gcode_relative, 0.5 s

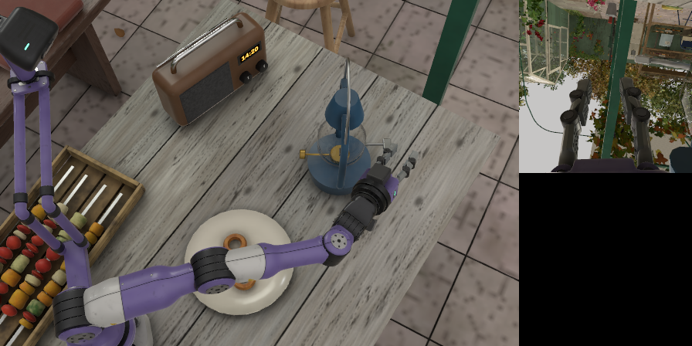R 616 153 144, 74 62 -26, -67 72 -17, 30. Camera 277 -316 1133, 6 46 -89, 96 -26 -6

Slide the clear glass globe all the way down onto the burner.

G91 G1 X-4.8 Y-47.7 Z10.6 A0.0 B0.0 C0.0 S82.0
